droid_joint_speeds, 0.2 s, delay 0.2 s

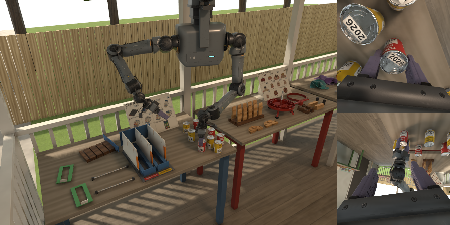R joints 21 88 -61 116 -34 26 4, 303 -295 1127, 5 74 -67, -94 -20 -29, 74. L joints 7 6 -56 78 -37 -73 -21, 262 -33 874, 0 -1 -100, 92 -38 0, 54. Torso joints 690. Base. Camera 1746 -396 1872, -89 8 -44, 11 99 -4

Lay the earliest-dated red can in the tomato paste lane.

[-0.01, -0.08, -0.01, -0.02, -0.01, -0.06, -0.01, 0.21, -0.05, 0.04, 0.05, 0.16, -0.05, -0.05, 0.02, 0.55, 0.000, 0.000, 0.000, 0.00]
